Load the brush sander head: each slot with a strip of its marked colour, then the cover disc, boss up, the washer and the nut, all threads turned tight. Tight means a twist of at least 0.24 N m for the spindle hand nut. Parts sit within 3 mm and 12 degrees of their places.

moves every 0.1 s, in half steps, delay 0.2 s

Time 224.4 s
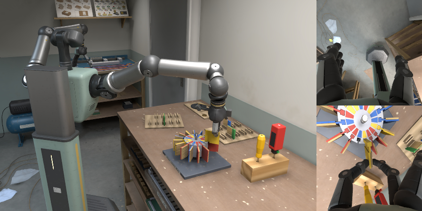C521 R563630505509597521538477590003t500492644i523604628m500512647r477604628e490560533 L350600743500600501597500475126t500576645i523426647m500426647r477426647e318536674

hold
hold
R496506499
R497516499
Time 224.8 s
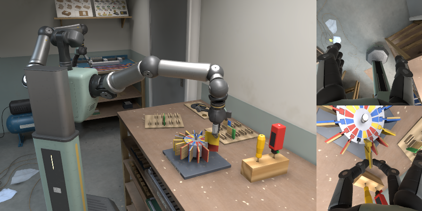C521 R564631505509597521538477590003t500492644i523604628m500512647r477604628e490560533 L350600743500600501597500475126t500576645i523426647m500426647r477426647e318536674

R497530499
R497540499
R497540499
R497536499
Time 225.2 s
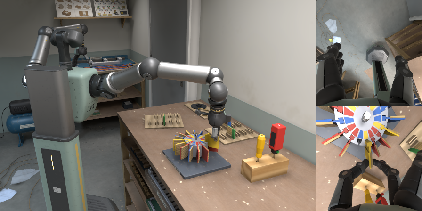C521 R563637505509597522538477590003t500492644i523604628m500512647r477604628e489563530 L350600743500600501597500475126t500576645i523426647m500426647r477426647e318536674

R498528501
R497518499
R497506499
R497500499
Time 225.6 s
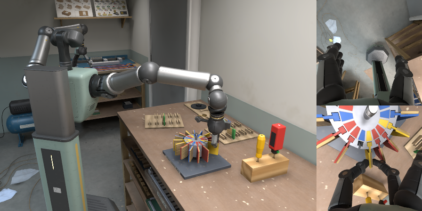C521 R564643505509597522538477590003t500492644i523604628m500512647r477604628e488567527 L350600743500600501597500475126t500576645i523426647m500426647r477426647e318536674

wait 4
R497500499
hold
hold
Rt500498501m500489496
Rt500499500m500496499
R499498498m500501500
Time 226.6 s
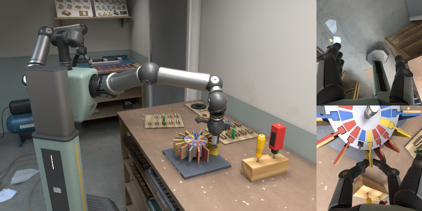C521 R564644505509597521538477590003t500492644i523604628m500512647r477604628e488567527 L350600743500600501597500475126t500576645i523426647m500426647r477426647e318536674

R499494498
R497484499t500501499m500501500
R498468501500498500500t500500499m500501500
R501452510500490500500t500497500m500503500
